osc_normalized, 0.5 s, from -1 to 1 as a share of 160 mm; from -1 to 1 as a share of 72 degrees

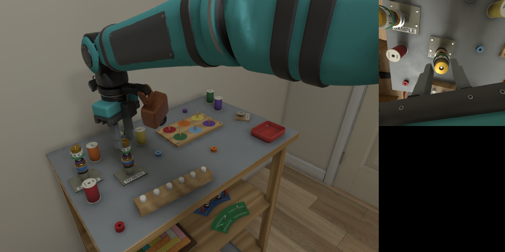R 700 -1 117, 1 0 -100, 39 -92 1, 34. Camera 183 214 456, 66 -56 -50, -66 -75 -3

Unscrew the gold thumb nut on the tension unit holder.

[0.000, -0.001, -0.002, 0.005, 0.004, -0.047, 0.38]
